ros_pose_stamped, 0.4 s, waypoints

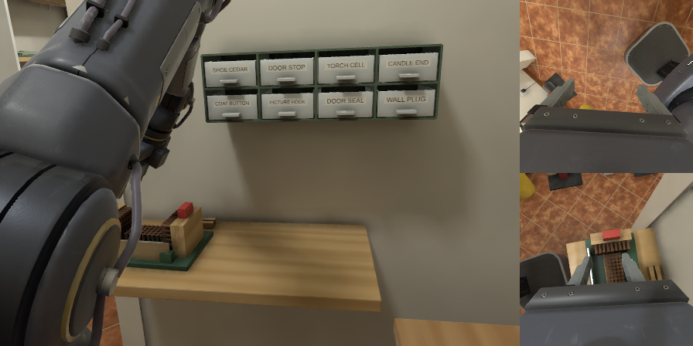R 629 -73 150, 16 51 -85, 96 -26 3, 53. L 339 249 252, 8 1 -100, -77 -63 -7, 110. Camera -137 -355 395, 96 2 -29, 1 -100 -4
right_pose: {position: {x: 0.6293, y: -0.0729, z: 0.1498}, orientation: {x: -0.761, y: -0.586, z: -0.229, w: 0.157}}
right_gripper: {position: 0.0535}
left_pose: {position: {x: 0.3393, y: 0.2489, z: 0.2524}, orientation: {x: -0.902, y: 0.429, z: -0.035, w: 0.025}}
left_gripper: {position: 0.1100}

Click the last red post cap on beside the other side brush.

right_pose: {position: {x: 0.5580, y: -0.1456, z: 0.1827}, orientation: {x: -0.818, y: -0.546, z: -0.178, w: 0.022}}
right_gripper: {position: 0.1100}
left_pose: {position: {x: 0.3391, y: 0.2492, z: 0.2524}, orientation: {x: -0.902, y: 0.429, z: -0.036, w: 0.025}}
